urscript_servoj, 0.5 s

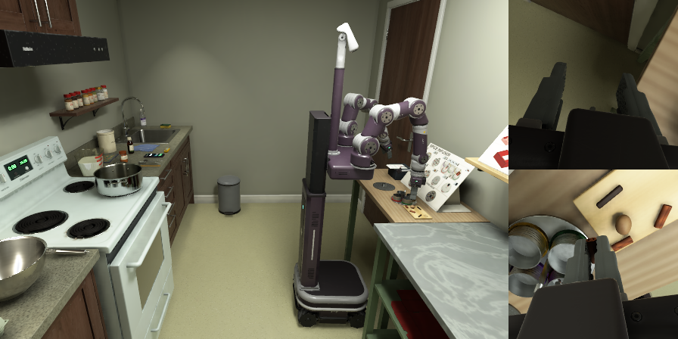R joints -8 23 43 104 -3 11 33, 367 -147 64, 1 -1 -100, -38 -93 0, 9. L joints 36 13 79 51 -50 6 28, 459 501 94, 39 38 -84, 31 -91 -27, 54. Torso joints 793. Base. Camera -459 -1726 808, -2 94 -35, 100 2 0
servoj([-0.1392, 0.4002, 0.7420, 1.8064, -0.0526, 0.1835, 0.5755]) # right
rq_move(230) # right
servoj([0.6300, 0.2339, 1.3802, 0.8878, -0.8807, 0.0998, 0.4829]) # left
rq_move(109) # left
set_torso([0.793])
set_base([0.000, 0.000, 0.0000])

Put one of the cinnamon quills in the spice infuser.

servoj([-0.2485, 0.4105, 0.7805, 1.7715, -0.0095, 0.1744, 0.6433]) # right
rq_move(237) # right
servoj([0.6506, 0.2149, 1.0663, 1.5021, -0.7769, 0.1460, 0.3675]) # left
set_torso([0.796])
set_base([0.000, 0.000, -0.0001])
